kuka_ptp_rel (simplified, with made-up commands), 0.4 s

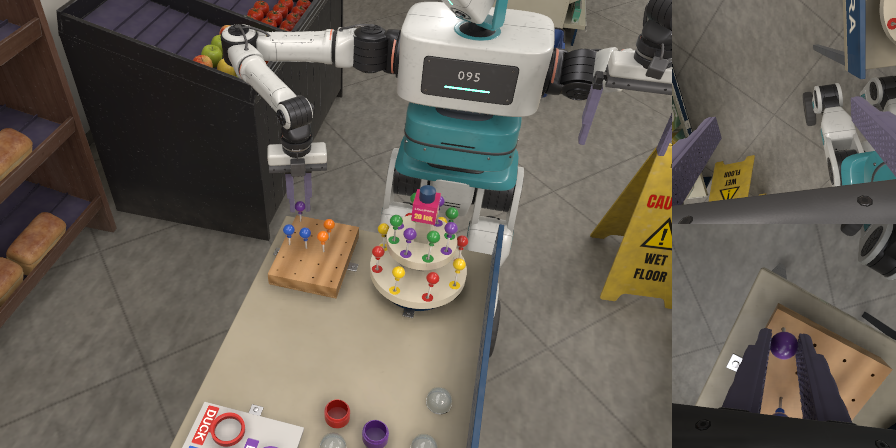R joints 93 81 -97 128 -92 87 -152, 337 -340 52, 0 0 -100, -33 95 0, 25. L joints 146 58 -105 103 -52 115 -130, 340 300 353, 0 0 -100, 0 -100 0, 128. Torso joints 315. Base. Camera 1386 25 1027, -71 -19 -68, -25 97 0

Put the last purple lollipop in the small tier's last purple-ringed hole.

R: PTP_REL {A1 4.31, A2 -0.61, A3 5.11, A4 -0.29, A5 6.34, A6 7.00, A7 0.46}
R: GRIP(21.1)
